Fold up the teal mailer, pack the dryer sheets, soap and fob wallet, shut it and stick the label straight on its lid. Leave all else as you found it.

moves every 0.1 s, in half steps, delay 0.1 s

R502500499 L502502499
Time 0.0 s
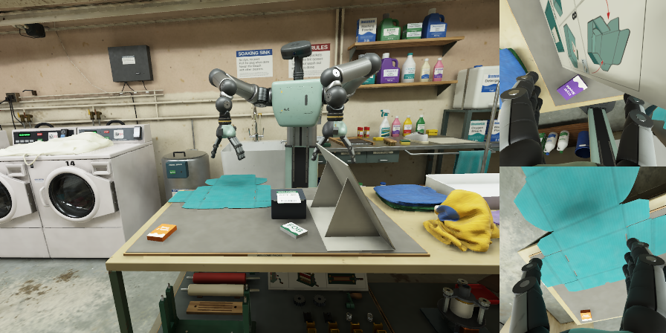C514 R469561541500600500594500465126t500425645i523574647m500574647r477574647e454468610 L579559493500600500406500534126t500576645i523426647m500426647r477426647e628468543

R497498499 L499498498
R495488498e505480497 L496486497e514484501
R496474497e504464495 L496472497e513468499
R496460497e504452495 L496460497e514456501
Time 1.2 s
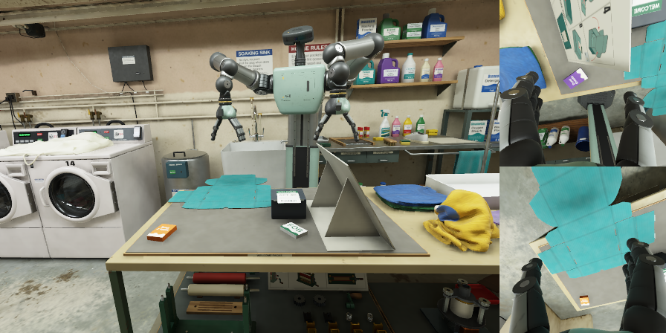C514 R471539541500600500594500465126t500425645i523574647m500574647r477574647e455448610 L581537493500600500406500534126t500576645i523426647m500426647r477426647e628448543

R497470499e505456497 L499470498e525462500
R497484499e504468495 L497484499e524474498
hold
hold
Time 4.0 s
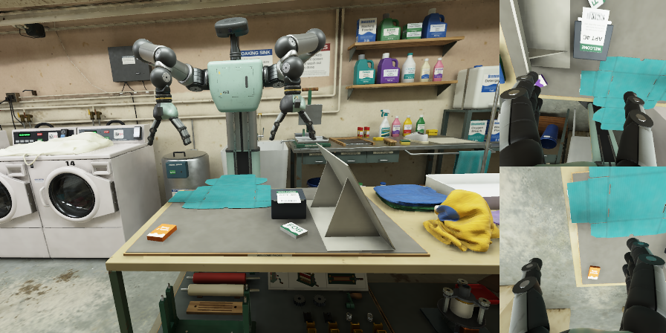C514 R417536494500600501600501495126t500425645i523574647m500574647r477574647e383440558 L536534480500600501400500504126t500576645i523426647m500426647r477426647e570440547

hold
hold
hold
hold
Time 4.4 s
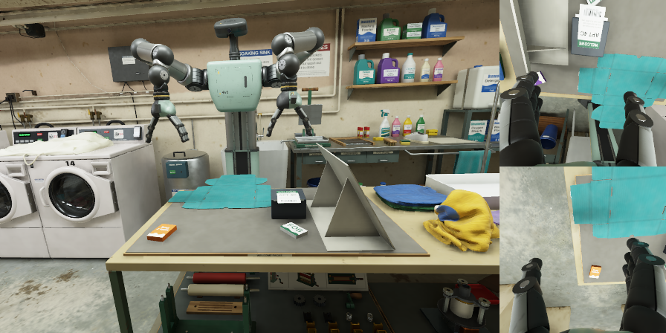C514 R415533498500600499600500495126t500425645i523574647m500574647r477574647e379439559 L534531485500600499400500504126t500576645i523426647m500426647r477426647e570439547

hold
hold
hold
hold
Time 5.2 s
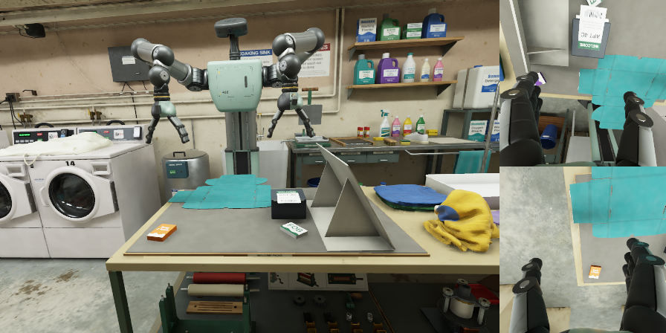C514 R415534496500600500600500495126t500425645i523574647m500574647r477574647e379439558 L535532483500600500400500504126t500576645i523426647m500426647r477426647e569439547

E526569
E531585
E529579
E519553
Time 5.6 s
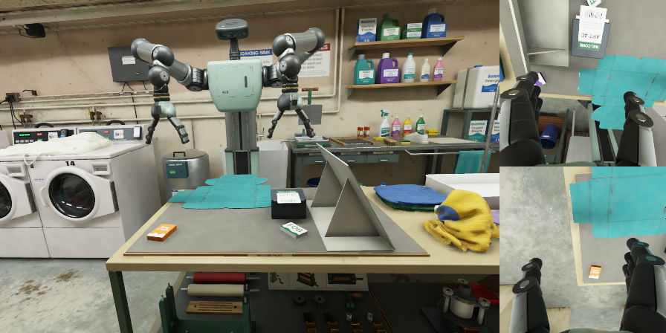C514 R415534496500600500600500495126t500425645i523574647m500574647r477574647e379439558 L535532483500600500400500504126t500576645i523426647m500426647r477426647e569439547

hold
hold
hold
hold
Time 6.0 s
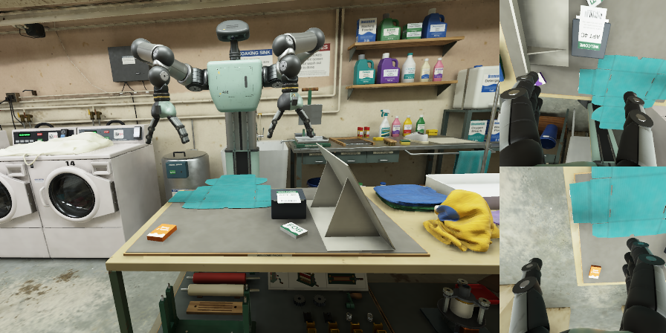C514 R415534496500600500600500495126t500425645i523574647m500574647r477574647e379440558 L535532483500600500400500504126t500576645i523426647m500426647r477426647e569439547

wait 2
R524522509494480492500t500501500i500499500m500499500r500499500 L510506530508464504500t500498500i500502500m500502500r500502500
R549546516487460483500t500505500i500495500m500495500r500495500 L519516557516428509500t500495500i500505500m500505500r500505500e539518510
R561556521485452481500t500508500i500492500m500492500r500492500 L524522569519416511500t500492500i500508500m500508500r500508500e555520519
R561554519485452479500t500510500i500490500m500490500r500490500 L524520569519416511500t500490500i500510500m500510500r500510500e563528525
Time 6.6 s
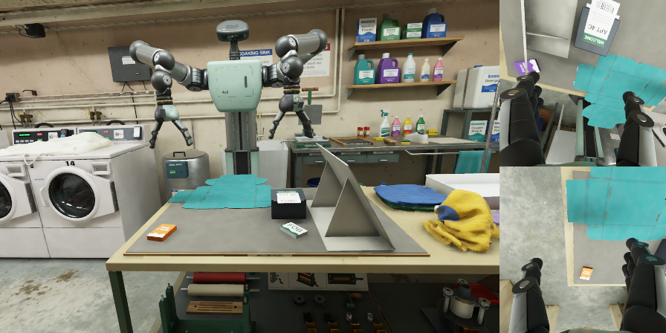C514 R420540497506600496599494509126t500426645i523572647m500572647r477572647e376442559 L536534489496600505402497478126t500573645i523429647m500429647r477429647e574441548

R561556519485452479500t500510500i500490500m500490500r500490500 L524520569521414511500t500490500i500510500m500510500r500510500e570538530
R559556517485452481500t500508500i500489500m500489500r500489500 L523520567520414509500t500491500i500511500m500511500r500511500e570540536
R557556515485452481500t500507499i500489499m500489499r500489499 L521522567520416509500t500493500i500511500m500511500r500511500e574544546
R557556515485452479500t500506499i500489499m500489499r500489499 L522522569521416511500t500494500i500511500m500511500r500511500e577542558
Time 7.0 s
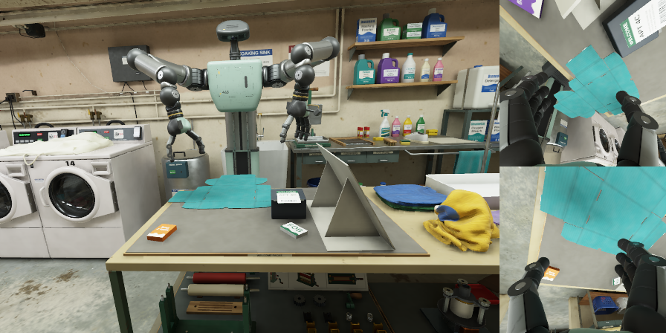C514 R434552501523597491587483546103t500438646i523559647m500559647r477559647e372450559 L541538504482598513436498424103t500562645i523441647m500441647r477441647e590448556

R557556517485454479500t500506500i500490500m500490500r500490500 L524522573521416511500t500494500i500511500m500511500r500511500
R559558519485452479500t500507499i500489500m500489500r500489500 L524526579521414511500t500493500i500511500m500511500r500511500
R559556517485452479500t500509499i500489500m500489500r500489500 L518532579521414511500t500492499i500511500m500511500r500511500
R557556515485452479500t500510500i500488500m500488500r500488500 L514540579523416511500t500491499i500512500m500512500r500512500
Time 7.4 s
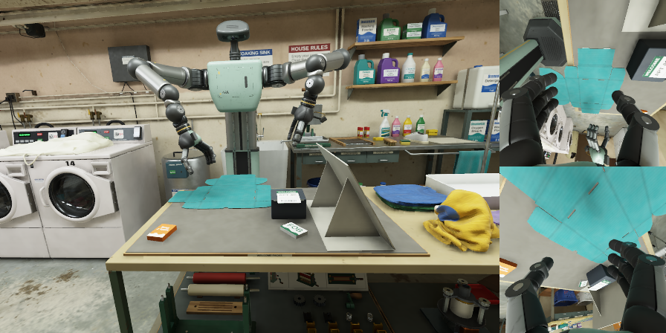C514 R447564504541591493562478575084t500444645i523546647m500546647r477546647e372460558 L546544519467594510493509401084t500556646i523454647m500454647r477454647e608458573

R557556515487452479500t500510500i500495500m500495500r500495500 L510550576531422514500t500490500i500505500m500505500r500505500
R559558515485452479500t500510500i500495500m500495500r500495500e545550474 L504558570537430522500t500490500i500505500m500505500r500505500
R559558513485452481500t500510500i500496500m500496500r500496500 L498574570543438528500t500490500i500504500m500504500r500504500
R553552513485456481500t500510500 L492586575548444532500t500490500
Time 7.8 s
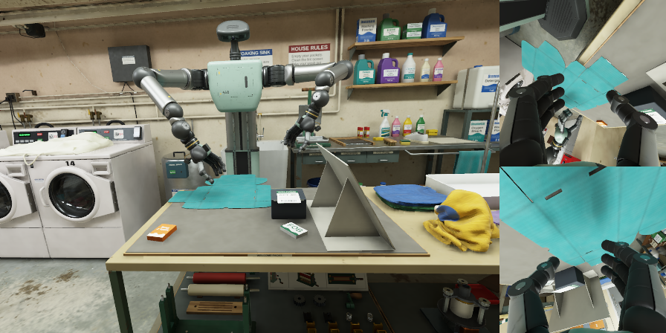C514 R461577507556583502528480594064t500455645i523537646m500537646r477537646e379471553 L548555535452587506547532418064t500546645i523464647m500464647r477464647e619467591

R533530510491474488500t500503500 L490596579548446534500t500497499
Rt500511498i500493499m500493499r500493499 L486602583550444535500t500489498i500507499m500507499r500507499
Rt500502500i500499500m500499500r500499500 L482604575546444536500t500498500i500500499m500500499r500500499
Rt500504500i500499500m500499500r500499500 L479602557540446536500t500498500i500500499m500500499r500500499
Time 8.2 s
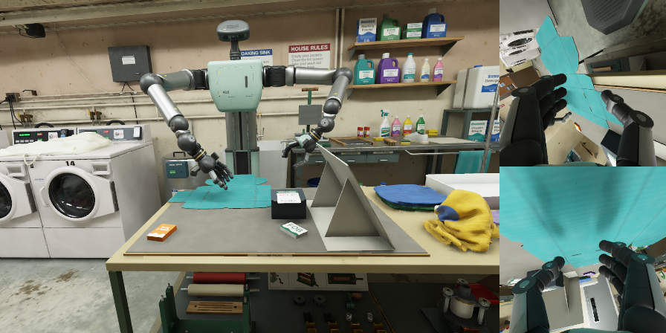C514 R469584509562578509505484599051t500463645i523532646m500532646r477532646e386477551 L545575551428569510561569460052t500537645i523468647m500468647r477468647e621475599

Rt500499501i500503501m500503501r500503501 L478592535524454535500i500497500m500497500r500497500
Ri500502500m500502500r500502500 L477588521508460534500t500499500
L476580509498464530500
L472578503496466530500
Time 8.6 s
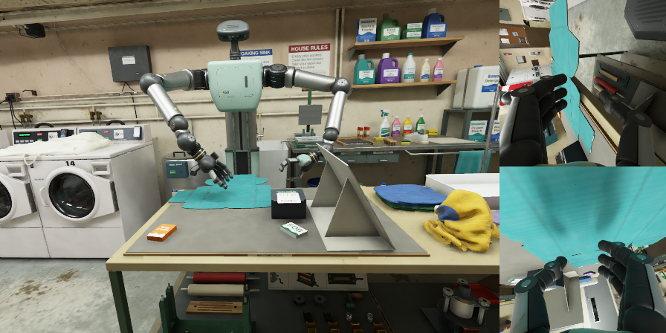C514 R468584509562578509506484599049t500465645i523532647m500532647r477532647e386477551 L541595559412547493547588495050t500535645i523468646m500468646r477468646e619489598

L468578500496464532500e441632513
L468574498496464530500
L468572496496466530500
L468572494496466530500
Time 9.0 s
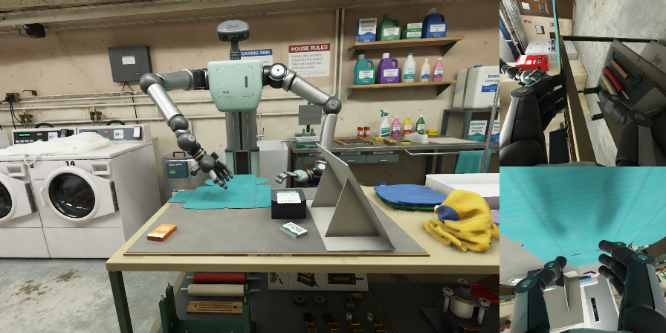C514 R469584509562578509506484599050t500465645i523533646m500533646r477533646e386477551 L535611558408526470526596503050t500535645i523467646m500467646r477467646e607515601

L476558497497470522500
L486534503501482510500
L494510500
L498500498498498500500
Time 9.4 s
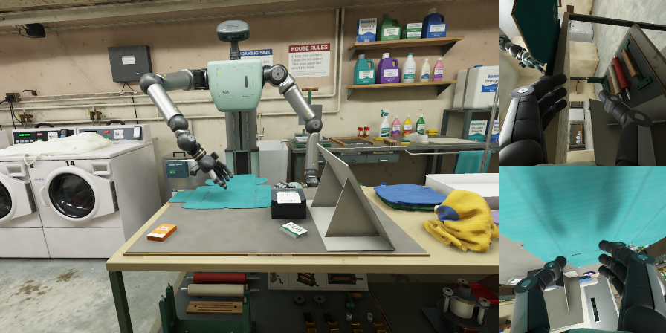C514 R468584509562578509506484599050t500465645i523533646m500533646r477533646e386477551 L531623558412511453509599505050t500535645i523467646m500467646r477467646e588537615

hold
L498498500500500500500
hold
hold
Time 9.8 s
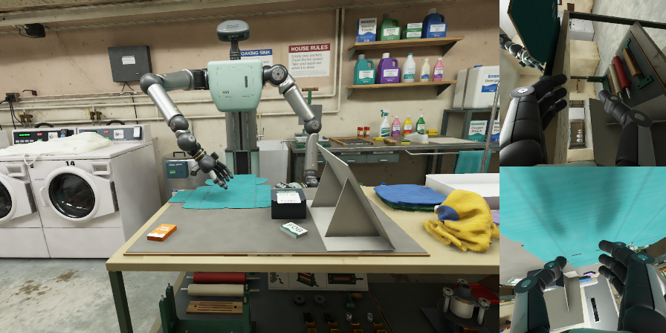C514 R469584509562578509506484599050t500465645i523533646m500533646r477533646e386477551 L531623557413510452509599505050t500535645i523467646m500467646r477467646e588538615

R496498502
hold
hold
hold
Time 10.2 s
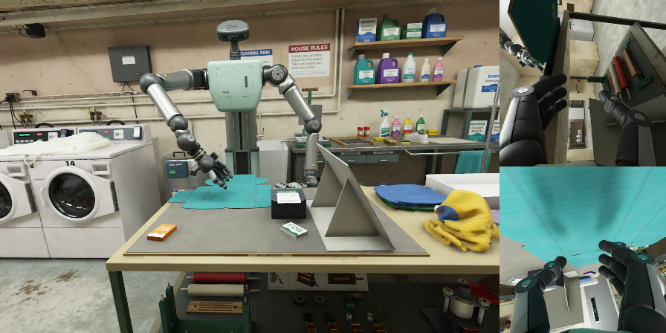C514 R468584509562578509506484599050t500465645i523533646m500533646r477533646e386477551 L531623557413511452509599505050t500535645i523467646m500467646r477467646e588538615

R500530500500500498500 L452498504
R500560498500498498500 L408496507
R498560498 L388494506
R498538498 L394494505
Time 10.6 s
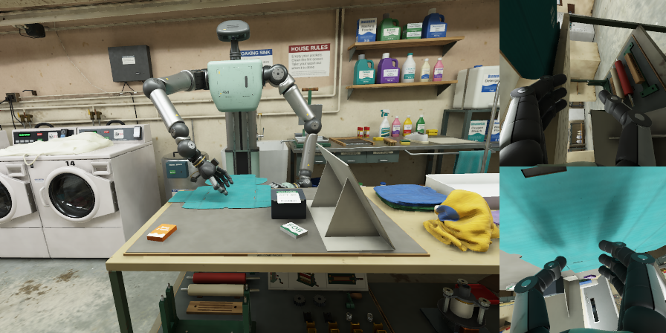C514 R468592509562578510505484599050t500465645i523533646m500533646r477533646e389482550 L518623558413510452509599505050t500535645i523467646m500467646r477467646e587538613

R498528502 L390494506e471516475
R500520504 L394494507e465518478
R498520506 L392494508e461520482
Ri500499502 L402490505504500500500e471514481
